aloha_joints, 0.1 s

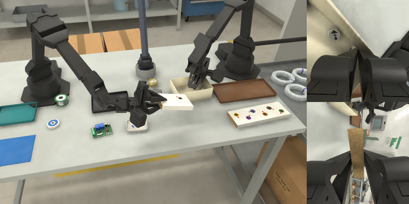R joints 38 28 98 97 55 -39, 384 -4 984, -9 96 -26, -11 25 96, 17. L joints 60 15 116 9 80 103, 159 230 880, -39 36 -85, -62 58 53, 0. Camera 1032 -176 1562, -74 15 -65, 20 98 0
[1.053, 0.267, 2.029, 0.165, 1.388, 1.799, 0.00, 0.666, 0.497, 1.709, 1.697, 0.963, -0.681, 0.26]

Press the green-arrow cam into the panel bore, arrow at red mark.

[1.054, 0.275, 2.032, 0.166, 1.377, 1.798, 0.00, 0.666, 0.496, 1.709, 1.697, 0.963, -0.681, 0.11]
